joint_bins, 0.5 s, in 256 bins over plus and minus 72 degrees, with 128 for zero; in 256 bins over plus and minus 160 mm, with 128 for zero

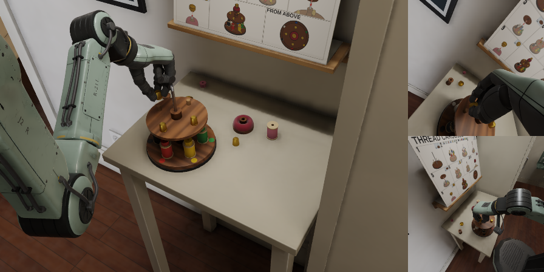R joints -42 -1 117 -23 -87 29, 466 257 164, 2 -7 -100, 99 13 1, 8, tips 19 42 149, 31 68 150, 8 69 151, -13 52 67. Torso joints 787. Camera 41 -454 800, 44 56 -70, 74 -67 -8

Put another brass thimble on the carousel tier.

127 126 127 127 130 130 0 128 128 128 128 128 128 128 128 128 128 128 128 128
